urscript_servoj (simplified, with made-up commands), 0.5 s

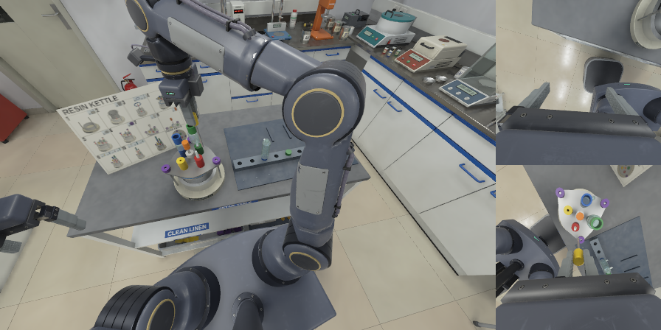R joints -42 29 -6 61 -13 101 -27, 438 -23 359, 0 1 -100, 88 -48 0, 18. L joints -22 -19 -20 106 -26 93 2, 271 340 286, 0 0 -100, 0 -100 0, 110. Torso joints 486. Base. Head -22 55. Camera 38 -26 659, 53 -22 -82, -37 -93 0
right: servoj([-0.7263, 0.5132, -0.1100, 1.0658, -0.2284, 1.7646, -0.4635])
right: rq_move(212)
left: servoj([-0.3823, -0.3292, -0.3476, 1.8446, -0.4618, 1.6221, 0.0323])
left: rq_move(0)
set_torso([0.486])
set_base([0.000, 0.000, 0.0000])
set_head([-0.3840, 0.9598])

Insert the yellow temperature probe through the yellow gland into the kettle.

right: servoj([-0.7746, 0.7486, -0.0392, 0.8457, -0.2327, 1.7765, -0.5613])
right: rq_move(255)
left: servoj([-0.3824, -0.3298, -0.3474, 1.8445, -0.4611, 1.6229, 0.0323])
set_base([0.000, 0.000, 0.0003])
